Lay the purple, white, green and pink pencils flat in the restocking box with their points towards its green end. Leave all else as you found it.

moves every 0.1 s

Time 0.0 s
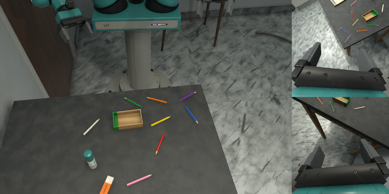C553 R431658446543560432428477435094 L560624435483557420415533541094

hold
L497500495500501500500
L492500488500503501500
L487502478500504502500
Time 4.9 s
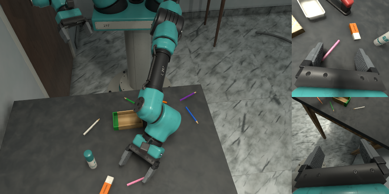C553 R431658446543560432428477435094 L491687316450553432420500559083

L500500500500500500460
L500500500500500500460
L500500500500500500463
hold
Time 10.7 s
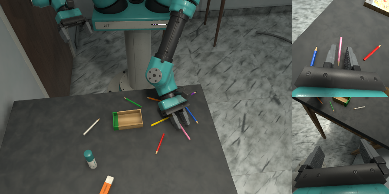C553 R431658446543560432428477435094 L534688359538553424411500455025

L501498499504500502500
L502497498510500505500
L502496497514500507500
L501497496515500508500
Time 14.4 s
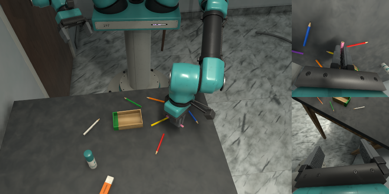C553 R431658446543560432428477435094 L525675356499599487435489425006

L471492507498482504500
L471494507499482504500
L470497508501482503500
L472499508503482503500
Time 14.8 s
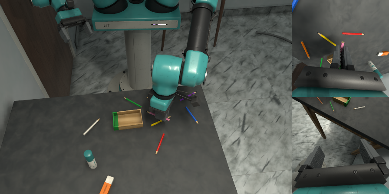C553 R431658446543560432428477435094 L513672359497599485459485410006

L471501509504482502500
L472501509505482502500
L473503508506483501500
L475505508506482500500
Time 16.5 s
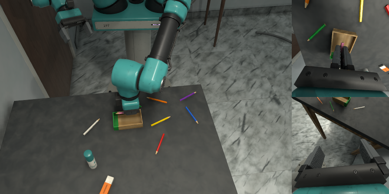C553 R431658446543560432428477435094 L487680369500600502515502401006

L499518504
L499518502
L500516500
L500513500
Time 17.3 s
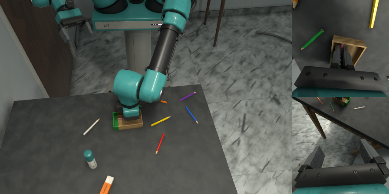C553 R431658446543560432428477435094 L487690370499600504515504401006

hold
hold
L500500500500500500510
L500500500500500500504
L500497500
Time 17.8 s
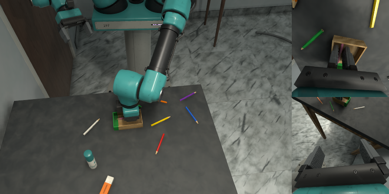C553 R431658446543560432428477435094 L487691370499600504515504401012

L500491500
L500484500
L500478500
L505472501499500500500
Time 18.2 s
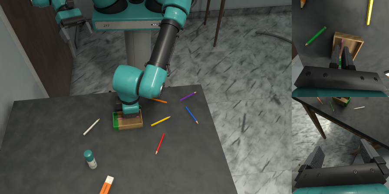C553 R431658446543560432428477435094 L487684370499600504515504401009

L514467503496498500500
L526469506494495501500
L537478510495494501500
L546486513496493501500
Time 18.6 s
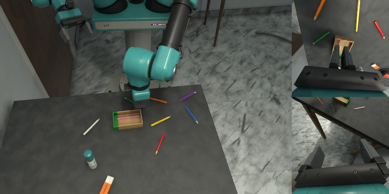C553 R431658446543560432428477434094 L498672373498600497521497402009

L549492514497492501500
L552498515499490500500
L552502516500490500500
L550505516501490500500
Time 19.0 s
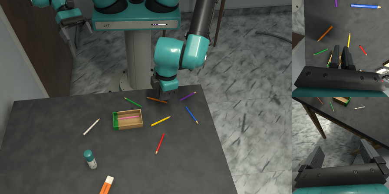C553 R431658446543560432428477435094 L519670380498600493534494406009

L550508516503489500500
L547510514504490499500
L543510513504491499500
L535510512503492499500
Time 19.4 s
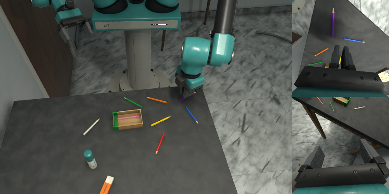C553 R431658446543560432428477435094 L540674387500600498548498412009

L526509508502493500500
L516506505501496500500
L507503502
hold
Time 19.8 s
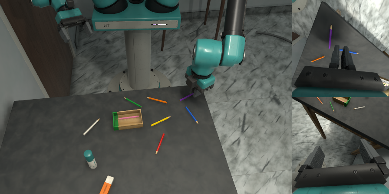C553 R431658446543560432428477435094 L548677389500600500553500416009

hold
L500499500
hold
hold
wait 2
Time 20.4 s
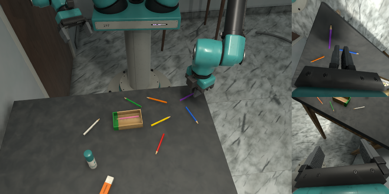C553 R431658446543560432428477435094 L548677389500600500553500415009

L494503504500500500517
L488508509
L485514511
L486519511
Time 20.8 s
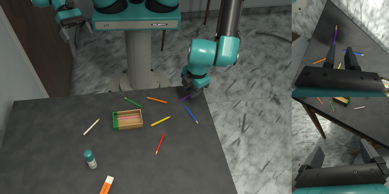C553 R431658446543560432428477435094 L544680392500600500553500415026

L490521508
L494520504
L498517502
L499513501
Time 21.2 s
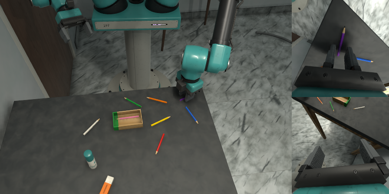C553 R431658446543560432428477435094 L541689394500600500553500415026

L500508500
L500506500
hold
hold
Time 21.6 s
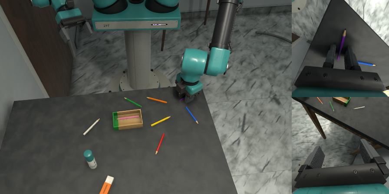C553 R431658446543560432428477435094 L541692394500600500553500415026

hold
L500500500500500500474
hold
hold
hold
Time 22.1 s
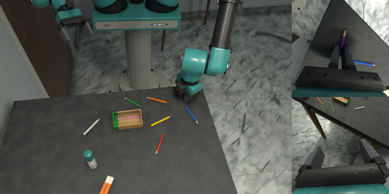C553 R431658446543560432428477435094 L541692394500600500553500415012

hold
hold
L500496500
L500490500
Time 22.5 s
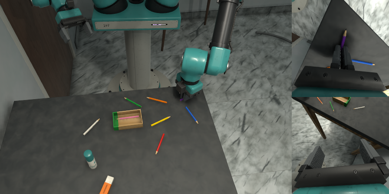C553 R431658446543560432428477435094 L541690394500600500553500415006

L500486500500504500500
L499488499499510500500
L498489498498514500500
L497488498497517500500
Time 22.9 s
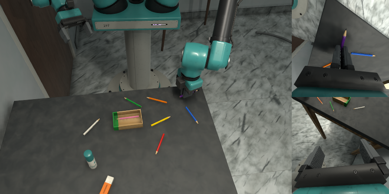C553 R431658446543560432428477435094 L540685394500600498539498408006

L495488498496518500500
L494489497496518500500
L494489496496518499500
L494490496495519499500
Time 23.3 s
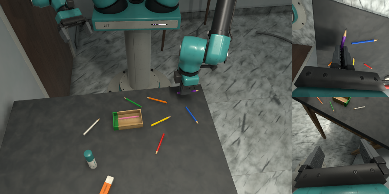C553 R431658446543560432428477435094 L538680393499600491512492401006

L492491496495519499500
L491491496496518499500
L491492495496517499500
L491493495495518499500
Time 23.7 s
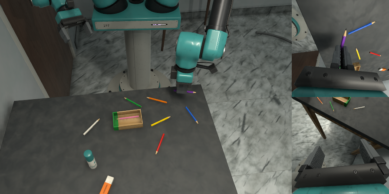C553 R431658446543560432428477435094 L534676391498599485484485402006

L490494495495519498500
L490494495496518498500
L489495495496518498500
L489495495496518498500
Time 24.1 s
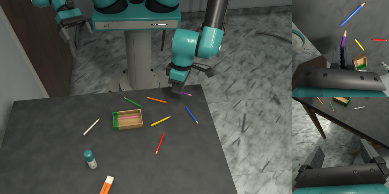C553 R431658446543560432428477435094 L530674389496598480460480410006

L489495495496518497500
L489496495496518497500
L489497495497518497500
L488497495497518496500
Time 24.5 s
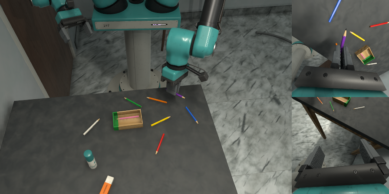C553 R431658446543560432428477435094 L524672386495597476434479428006

L488497495497518496500
L489498495497518496500
L489498495497518496500
L488498495498518496500
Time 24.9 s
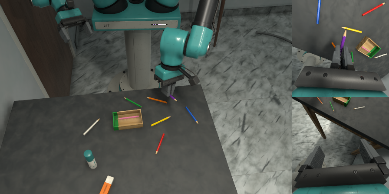C553 R431658446543560432428477435094 L519671384494596473415481450006

L488498495499518496500
L488499495499518496500
L488500495498518495500
L488500495499518495500
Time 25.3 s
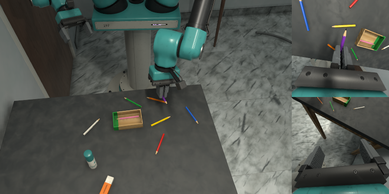C553 R431658446543560432428477435094 L514671382494596473404487476006

L488499495499518495500
L489500496500518495500
L489500496500518495500
L488500495501518495500
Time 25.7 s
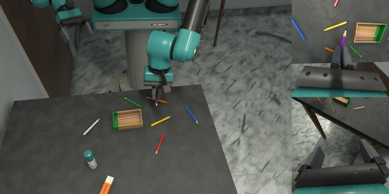C553 R431658446543560432428477435094 L509671380494597475400494503006

L488500496501518495500
L488501496501518495500
L488501496501518496500
L488501495502518496500
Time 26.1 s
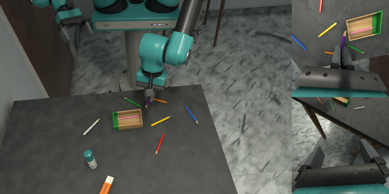C553 R431658446543560432428477435094 L504671378494598479405501531006

L488502495502518495500
L488502496502518495500
L488501496503518496500
L489502496503518496500
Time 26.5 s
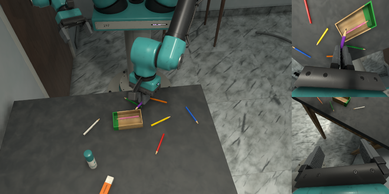C553 R431658446543560432428477435094 L498672376496599484417506556006

L489503496503518496500
L488503496503518497500
L488502496504518497500
L488503496504518497500
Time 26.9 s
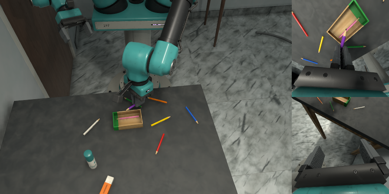C553 R431658446543560432428477435094 L494672374498599490434506575006

L488503495503518497500
L488503495503518498500
L488503496503518498500
L488505496503518498500
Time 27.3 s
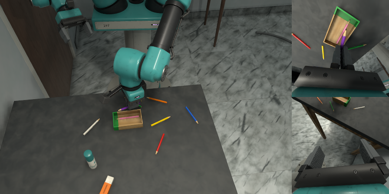C553 R431658446543560432428477435094 L488674372499600496460504592006

L489504496503517499500
L490504496503516499500
L492503497502513500500
L493503498501510500500
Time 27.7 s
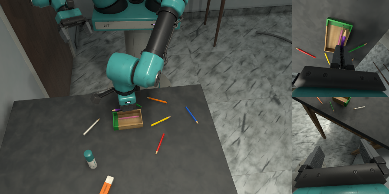C553 R431658446543560432428477435094 L484676371500600500482500598006

L496501498500506500500
L498501499
hold
hold
hold
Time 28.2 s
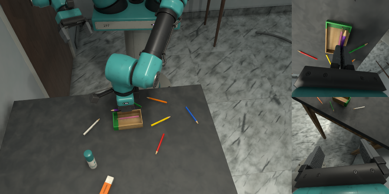C553 R431658446543560432428477435094 L483676370500600499485501599006

L506505493
L512510486498501499500
L512517485497501499500
L508520489
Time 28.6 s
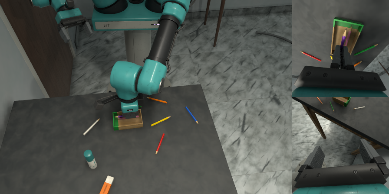C553 R431658446543560432428477435094 L487681365501600497486503599006

L504521494498500500500
L501518499
L500514500
L500511500
